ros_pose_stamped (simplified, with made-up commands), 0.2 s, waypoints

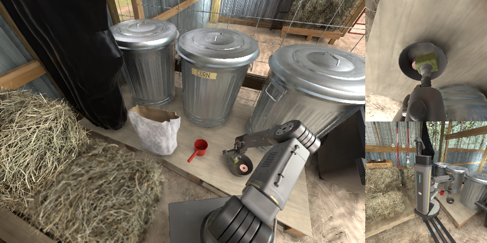R 469 -245 135, 2 -1 -100, 95 31 1, 0. Base. Head -6 48. Camera 18 144 1039, 66 -7 -74, -10 -99 0
pose: {position: {x: 0.4693, y: -0.2445, z: 0.1352}, orientation: {x: 0.588, y: 0.809, z: 0.000, w: 0.011}}
gripper: {position: 0.0000}
base: {forward: 0.0000, left: 0.0000, turn_left: 0.000}
head: {pan: -0.101, tilt: 0.840}

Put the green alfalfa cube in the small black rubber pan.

pose: {position: {x: 0.4780, y: -0.2700, z: 0.1227}, orientation: {x: 0.600, y: 0.800, z: -0.002, w: 0.001}}
